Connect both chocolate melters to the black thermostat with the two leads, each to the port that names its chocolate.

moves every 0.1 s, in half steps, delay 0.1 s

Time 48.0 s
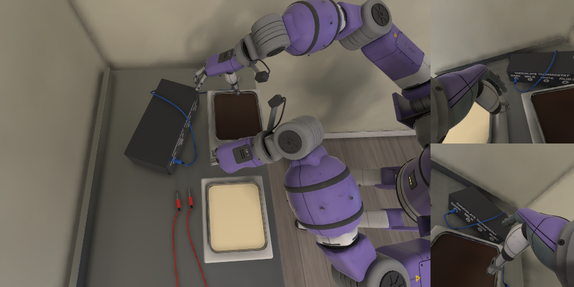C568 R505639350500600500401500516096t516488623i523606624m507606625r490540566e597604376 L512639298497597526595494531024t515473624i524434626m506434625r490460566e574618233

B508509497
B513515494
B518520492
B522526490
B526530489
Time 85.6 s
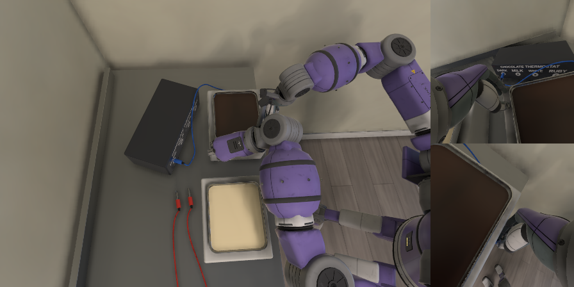C568 R549675341498587450494550587006t515538624i524562626m506556626r490541562e624621367 L510657311496596526596496528023t515472625i523435626m507432626r490460566e551621232

Rt500455497i499536497m500543498r500499504
Ri499521496m499527496r500500502
hold
hold
hold
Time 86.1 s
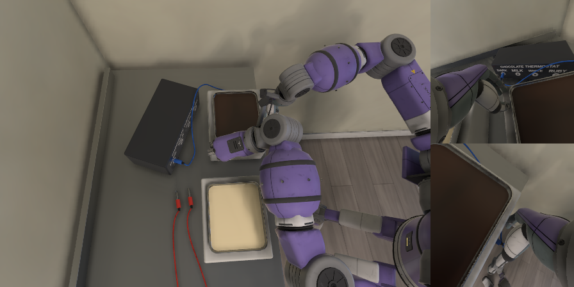C568 R549675341498587450495550587096t515488623i524604625m506606626r490540566e624621367 L510657311496596526596496528024t515472625i523433626m507433625r490460566e551621232

hold
L500498500
R502484504 L500486497
R504464508 L499470492
R505432509 L495460465
R503408505 L492460431
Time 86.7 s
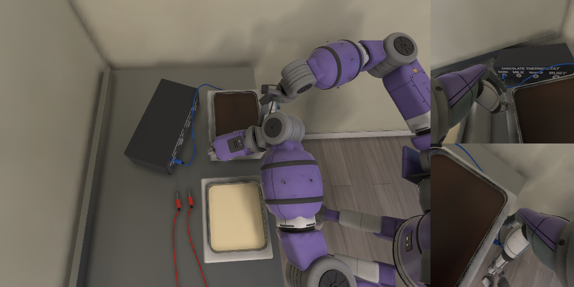C568 R550668343498587450495550587096t515488623i524604625m506606626r490540566e625619367 L510652308496596526596496528024t515472625i523433626m507433625r490460566e551618230

R497390495504494501500e490452484 L488466405
R488390480510488500500e477446474 L487474396e480488401
R477408455518478500500e459446464 L486480398e492492403
R464424434527468502500e444448452 L484484394e496496401
R453452415535460505500e441454446 L484490394e503504402
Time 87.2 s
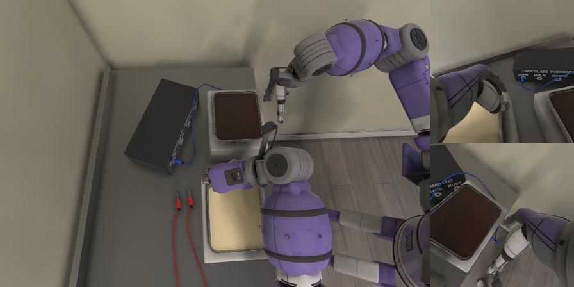C568 R546644336503592461481539590096t515488623i524604625m506606626r490540566e617607359 L506645283495596526596497528024t515472625i523433626m507433625r490460566e547616205

R451476408536456509500e443464446 L485492392e507506403
R453490409535456514500e452470448 L487490396
R454496411534456515500 L487492396
R456498412534456518500 L487490396
R455496409532456521500 L485490395
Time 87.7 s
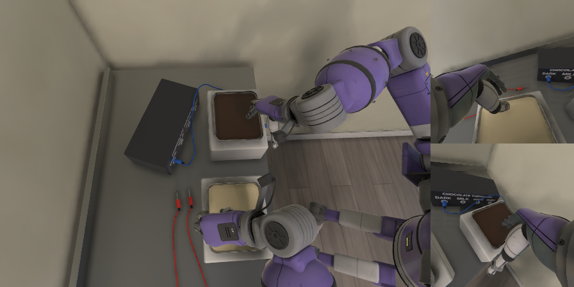C568 R534640314501600493444506583096t515488623i524604625m506606626r490540566e604599345 L503643256496596526596497528024t515472625i523433626m507433625r490460566e550619181

R456496412529456524500 L487492396e532508417
R457498410528456526500 L485492395e535504423
R457500410527456527500 L487490393
R457498413523456529500e478492461 L487490396
R459500415520456532500e481496466 L487492396
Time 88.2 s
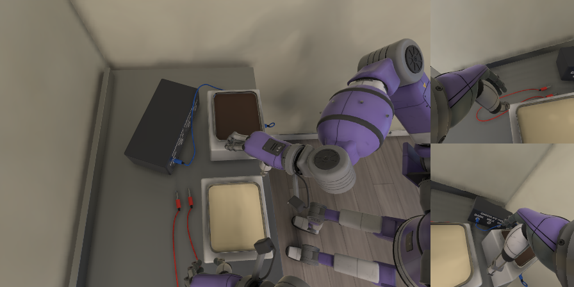C568 R523640294480597513421476557096t515488623i524604625m506606626r490540566e598597336 L500641231496596526596496528024t515472625i523433626m507433625r490460566e557620164

R460498416519456534500 L486492398
R467500429514464530500 L489492416
R474502450508474522500 L491496438
R484502472503484513500 L494496467
hold
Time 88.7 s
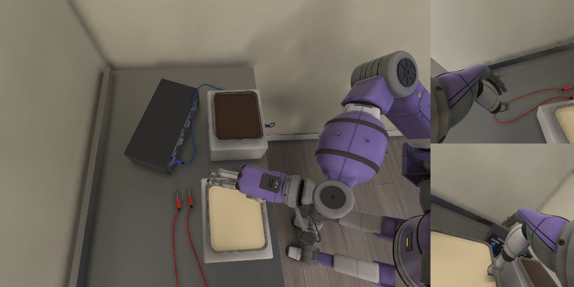C568 R513639276453587515417451526096t515488623i524604625m506606626r490540566e593598329 L497639210496596526596496528024t515472625i523433626m507433625r490460566e566623152

L500500500
hold
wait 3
B501499500
B506496500
B515490500
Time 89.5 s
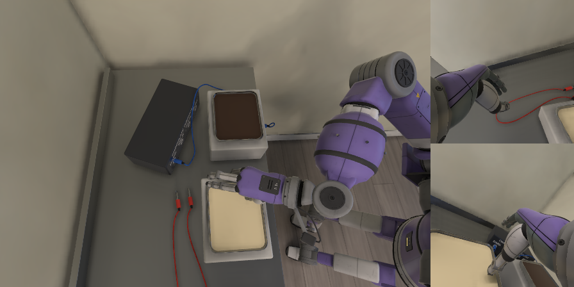C568 R513639276452587514417450525096t515488623i524604625m506606626r490540566e592599330 L497639210496596526596496528024t515472625i523433626m507433625r490460566e566624152

B525483500
R495504506500500500500 B534477500
B542471500
B548467500
B551465500
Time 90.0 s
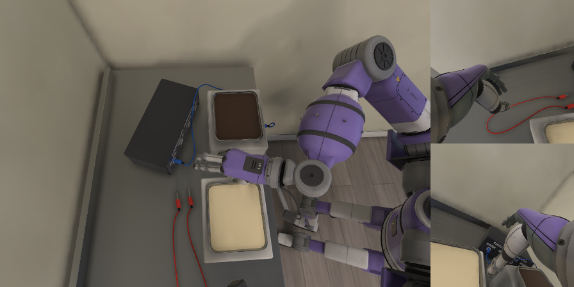C568 R501639291452586514417450525096t515488623i524604625m506606626r490540566e579599347 L485639225496596526596496528024t515472625i523433626m507433625r490460566e553624169

B554463500
B553464500
B553464500
B549467500
B545470500
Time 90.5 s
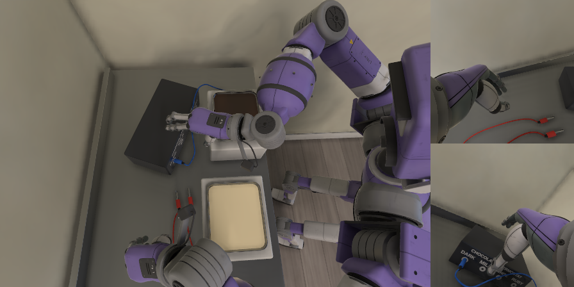C568 R482639317452587514417450525096t515488623i524604625m506606626r490540566e559599373 L466639251496596526596496528024t515472625i523433626m507433625r490460566e533624195

B537475500
B528480500
B519487500
B510494500
hold
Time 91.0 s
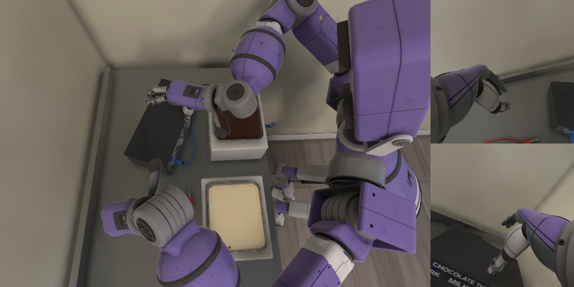C568 R470639333452587514417450525096t515488623i524604625m506606626r490540566e550599385 L454639266496597526596496528024t515472625i523433626m507433625r490460566e524624207

hold
hold
hold
hold
hold
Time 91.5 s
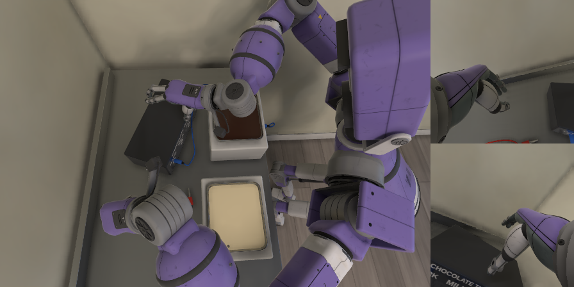C568 R470639332452587514417450525096t515488623i524604625m506606626r490540566e549599386 L454639266496596526596496528024t515472625i523433626m507433625r490460566e524624207

hold
hold
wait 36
R500502500
R502518504
R503536505
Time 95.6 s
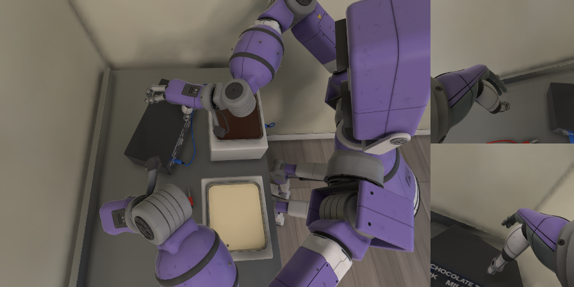C568 R470640333452587514417450525096t515488623i524604625m506606626r490540566e549599386 L454639266496596526596496528024t515472625i523433626m507433625r490460566e524624208

R505548507
R503544505
R500528503
R500512500
hold
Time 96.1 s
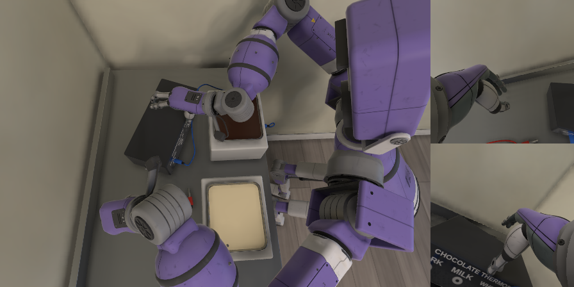C568 R470649334452586514417450525096t515488623i524604625m506606626r490540566e547604387 L454639266496596526596496528024t515472625i523433626m507433625r490460566e524624208

hold
hold
hold
R501498498
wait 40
R502522501e497504497
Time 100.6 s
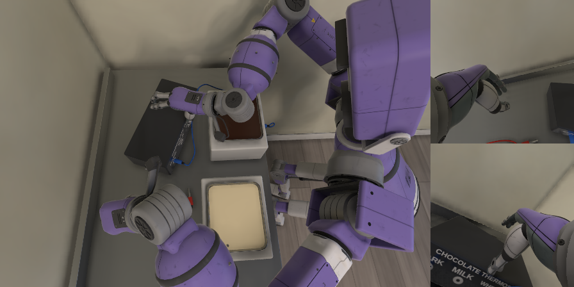C568 R471649333452587514417450525096t515488623i524604625m506606626r490540566e547604387 L454639266496596526596496528024t515472625i523433626m507433625r490460566e524624208

R502544504500502500500e493512496
R500558503
R500560500
R498548499
R496532502
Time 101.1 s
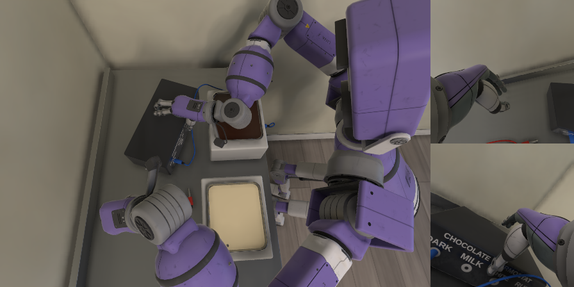C568 R471661334452587515417450526096t515488623i524604625m506606626r490540566e545610386 L454639266496596526596496528024t515472625i523433626m507433625r490460566e524624208

R488516505
R482506506
R478502508
R478500508e498500496
R475500508e500496497
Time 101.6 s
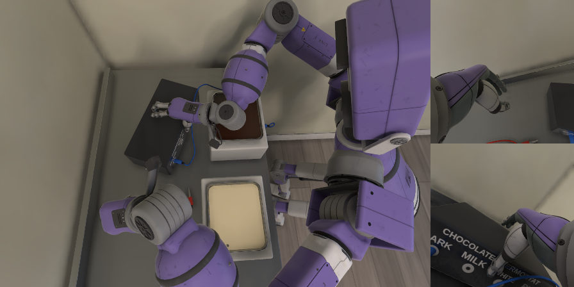C568 R467663335452587515417450526096t515483621i524604625m506606626r490540566e544612386 L454639266496596526596496528024t515472625i523433626m507433625r490460566e524624208

R474500510t501506502
R471502510502500501500t501510504
R469502513t501514505
R462502515t502518507
R458502517t502521508
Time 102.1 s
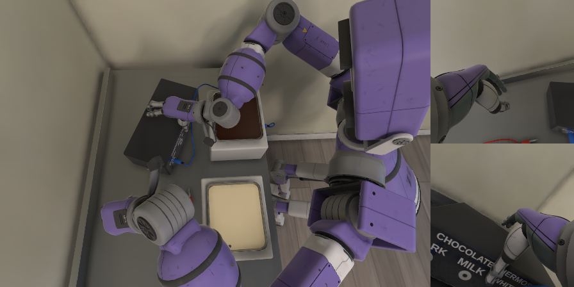C568 R463663336454588514416452525096t514475617i524604625m506606626r490540566e543612385 L455638266496596526596497528024t515472625i523433626m507433625r490460566e524624208

R455504520t502525509
R454508522t503530511
R451512522t503535512
R448516525t503538512
R446520525t504542513e490516490
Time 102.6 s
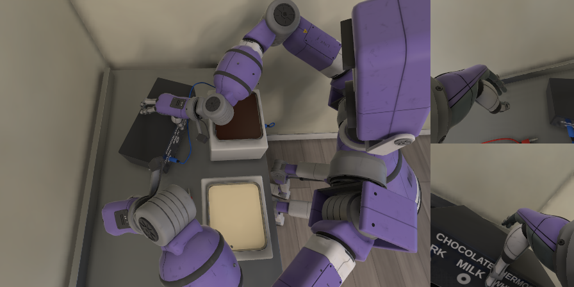C568 R459661336455588513415453524096t513471615i524604625m506606626r490540566e543612385 L456638266495596526596497528024t515472625i523433626m507433625r490460566e524624208

R443522528t504544513e492514491
R487508503498500499500t504547513m500499500
R496506499
Rt499533506
Rt500528505
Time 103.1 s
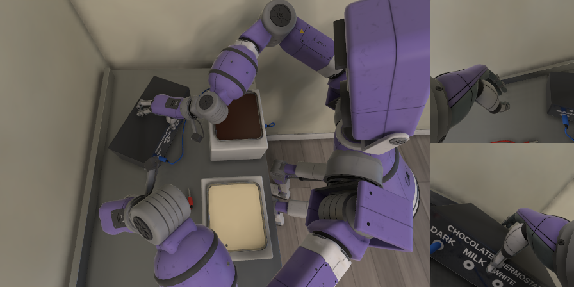C568 R457663336458590511414456525096t517490624i524604625m506606625r490540566e542612384 L454639266496596526596496528024t515472625i523433626m507433625r490460566e523624208

Rt499525504
R492494506t498521503
Rt497521503
R496492505t497519503
R496494505t496517503
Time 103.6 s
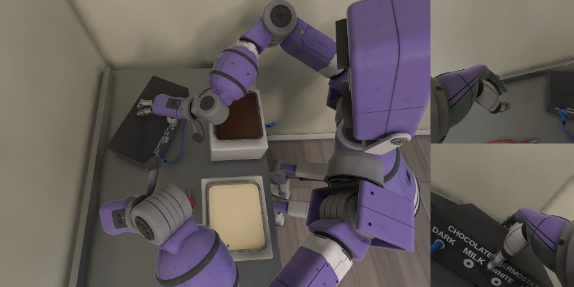C568 R457663336457589512414455525096t518493625i524604625m506606625r490540566e542613384 L454639266496596526596496528024t515472625i523433626m507433625r490460566e524624208

R497494503502500501500t496516502
R499496504t496515502
R500496503t496513502
R500496503t495510502
R500498503t495508501
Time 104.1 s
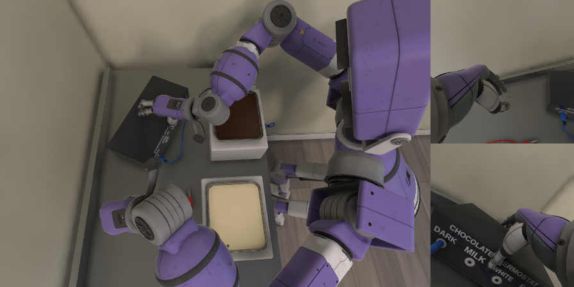C568 R458663336456589512414455524094t516496626i524604625m506606625r490540566e543613384 L454639266496596526596496528024t515472625i523433626m507433625r490460566e524624208

R499498502t495505500
R497498503t496503500m500501500
R492498506t496501500
R488498508t497500500
R485498509500502503500t497500500
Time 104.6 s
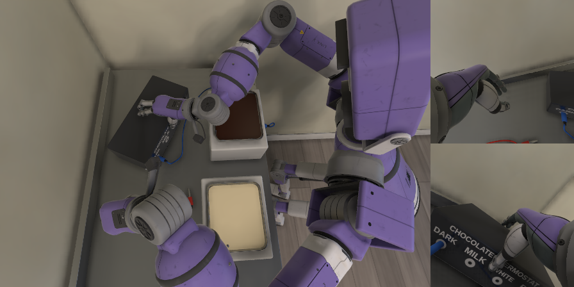C568 R457663336456589512414454525096t514492624i524604625m506606626r490540566e542613384 L454639266496596526596496528024t515472625i523433626m507433625r490460566e524624208

R485500509t497501500
R485500509t498502500
R485502509502500501500
R484502510503500503500
R484502510t499508502e498500496
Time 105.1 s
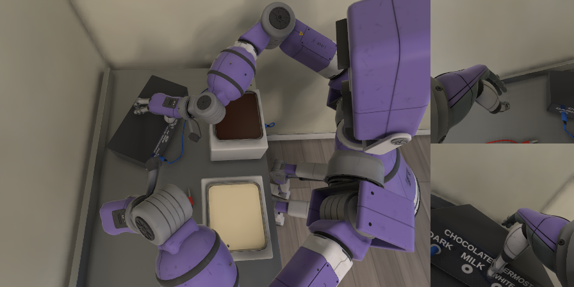C568 R454662337455589513415454525096t514483621i524604625m506606626r490540566e542614384 L454639266496596526596496528024t515472625i523433626m507433625r490460566e524624208

R483504512t499511503e498500496
R480504512t499513504
R479502513502502504500t499514504
R477504512t499516505
R476504514502500507500t499519506
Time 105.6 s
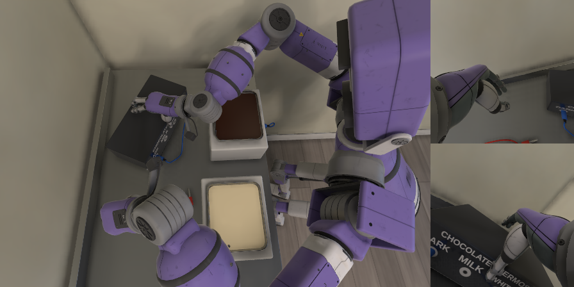C568 R452662338456589513415454525096t514479620i524604625m506606626r490540566e541614382 L454639266496596526596497528024t515472625i523433626m507433625r490460566e524624208

R475504515t499522507
R476506517t500525508
R475506518t500529509
R471506520502504504500t500532509
R468506520t500534509
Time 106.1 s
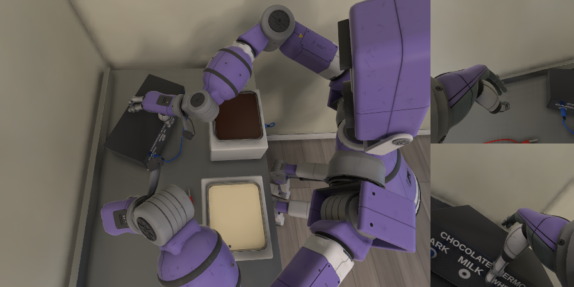C568 R449662339455588513415453525096t515476618i524604625m506606626r490540566e541615382 L455638266496596526596497528024t515472625i523433626m507433625r490460566e524624208

R468506520502502507500t500536509
R468506520502502507500t500538509
R467506522t501540509
R465508523t501541509
R464508525504502508500t501541509
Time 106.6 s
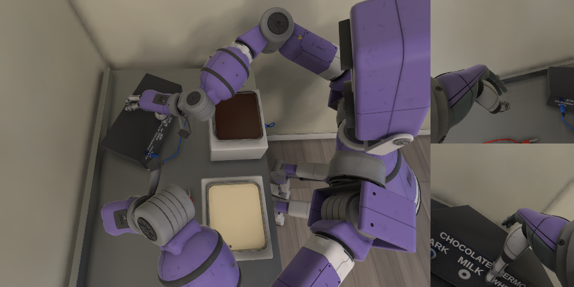C568 R447662340455588513415453525096t515477619i524604625m506606626r490540566e540616381 L455638266496596526596497528024t515472625i523433626m507433625r490460566e524624208

R465508523e497506495
Rt500542509
R486510517
R518510507t499542509
R536504501
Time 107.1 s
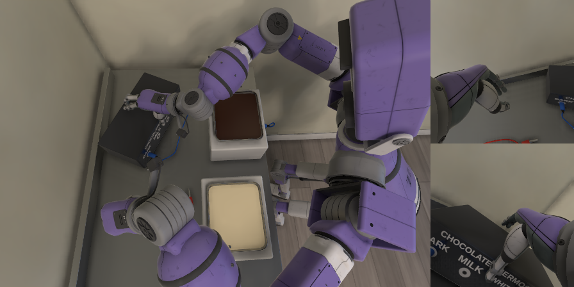C568 R448663340454588514416452525096t516486623i524604625m506606626r490540566e541615382 L454639266496596526596496528024t515472625i523433626m507433625r490460566e524624208

R526496500
R509490502t497523503
R499488504502502504500t496515501
Rt496512501
Rt496508501
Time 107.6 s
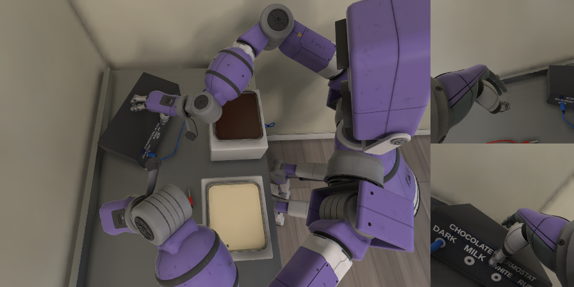C568 R451662340452587515417450526089t516501627i524604625m506606626r490540566e542615384 L454639266496596526596496528024t515472625i523433626m507433625r490460566e524624208

Rt496506500
R499490502t498497499i500495501m500495500e501488496 L504508501t500504500i500497500m500497500
R504486501t499493499i500490501m500489500 L513522500496502499500t500510500i500491500m500491500
R511474496500500500500t500493498i500490500m500489500 L525542497491504498500t500512500i500489500m500489500
R515462494t501494499m500489500 L539564496486506499500
R514446493i500493499m500488500 L549580494484506500500
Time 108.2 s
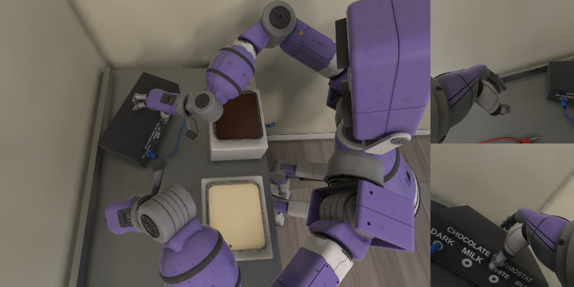C568 R453658340452586515418450526086t514493624i523592626m506595625r490540566e543611384 L457645266497597522596497527044t515482625i523424626m507424625r490460566e526626205

R508436496i500490500m500488500e514464501 L555586496483506499500
R500434500i500489500m500488500e514464499 L553584495484506497500
R491436505i500489500m500488500e511470496 L552588496484506497500
R488446505i500489500m500488500e508478496 L543580494486504499500
R489462504i500488500m500488500e504484493 L527562499491504498500
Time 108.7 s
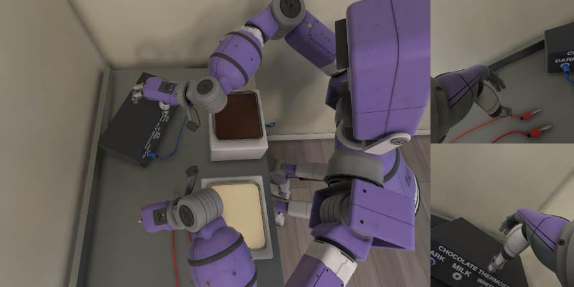C568 R453643340452586515417450526071t515491624i523578626m506576626r490540566e546604383 L471667264498600508598500522048t515485625i523422626m507422625r490460566e532632199

R493476502t500505501i500499500m500499500 L513542500496502499500
Rt500512502i500498499m500498499r500500498
Rt500504500i500496500m500497500r500499500
Rt500506499r500500501 L500500500
Rt500507499i500496500r500500501
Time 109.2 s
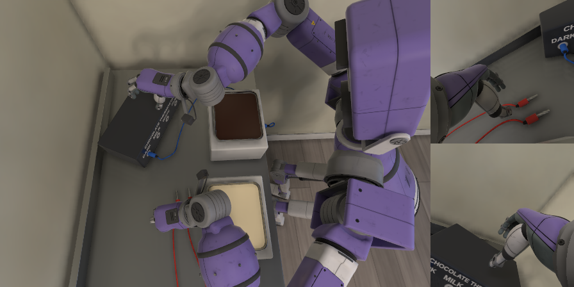C568 R452638340452586515418450526055t515500626i524570625m506569625r490540565e546602383 L474674264499600505598500521048t515485625i523422626m507422625r490460566e532633199

Rt500509500
Rt500511500
Rt500512500
R500502500t500512500
Rt500514500
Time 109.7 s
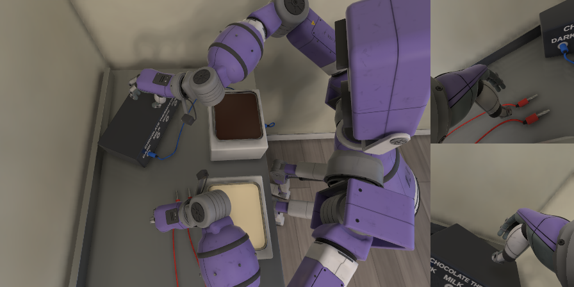C568 R452639340452586515418450526037t515515625i523566625m506566626r490540566e546602383 L474674264499600505598500521048t515485625i523422626m507422625r490460566e532633199

Rt500505499i500498500m500498499
Rt500510498i500495499m500495498r500500497
Rt500504500i500501500m500501500r500501500 L499500502
Rt500505500i500499500m500499500r500501500 L497514516500506500500
Rt500498501i500503501m500503501r500500502 L495530532500512500500
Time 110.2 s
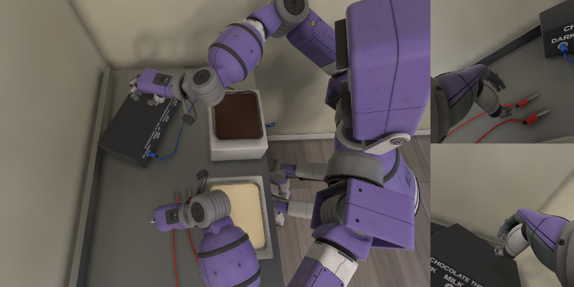C568 R452639340452586515418450526022t515527624i524564625m506564625r490541565e546603383 L473674264499600505598500521048t515485625i523422626m507422625r490460566e532633199

Rt500499500 L495544532500512500500
L498546519
Rt500501500 L499540507500504500500
L502526501
L501514498
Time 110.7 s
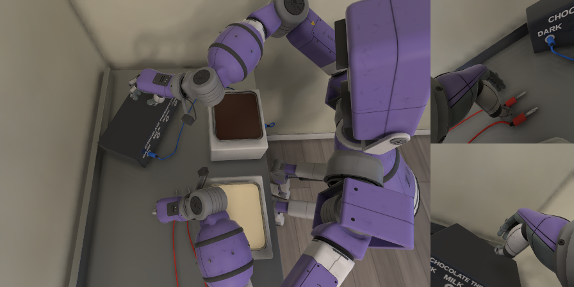C568 R452639340452586515418450526024t515527624i524566626m506566625r490540566e546603383 L473683269499600505599500514048t515485625i523422626m507422625r490460566e529636201

hold
L500502500
hold
Lt500495499i500503499m500502500
L500500500t500492499i500506499m500508500
L500498500t500494500i500505500m500511500
Lt500496500i500504500m500505500
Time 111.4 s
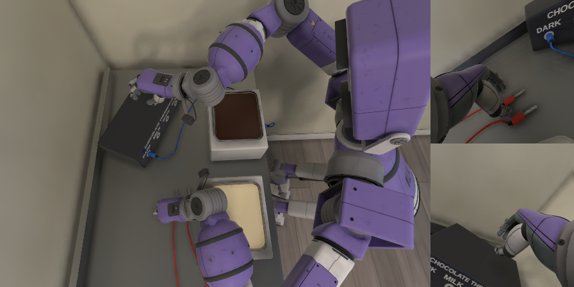C568 R452639340452586515418450526024t515528624i524566626m506566625r490540566e546603383 L473685269499600505599500513041t515481624i523425625m507424625r490460566e530636201

Lt500497500i500504500m500504500
L500498500t500496500i500505500
Lt500499500i501500500m500501500
L500502500t501492498i500503499m499504499r500500499
L500504500t500499500i500501500m499500500r500501500
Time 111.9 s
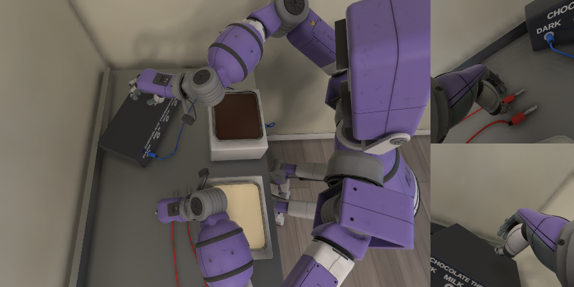C568 R452639340452586515418450526024t515528624i524566626m506566625r490540566e546603383 L473684269499600505599500513029t515475624i524431625m507432625r490460566e530636201

L500504500t500494499i499504500m500503499r500500499
Lt501490497i499506499m500505498r500500497
Lt501485496i499508498m500507498
Lt499505502i501498501m500497502r500500502
Lt499511503r500500503
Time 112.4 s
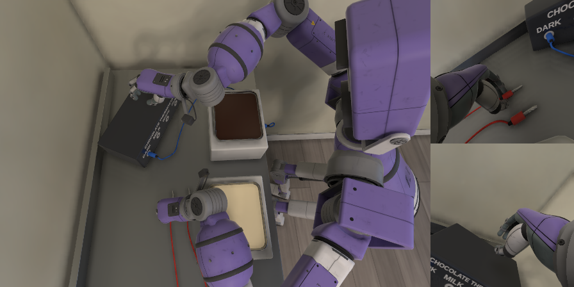C568 R452639340452586515418450526024t515528624i524566626m506566625r490540566e546603383 L473685269499600505599500514011t516464621i523437624m506438623r490460563e530636201

Lt499512503i501495501
Lt500504501i500498500m500496501
Lt500501500
Lt500494500i500503500m500502501
Lt500493500i500505500m500504500
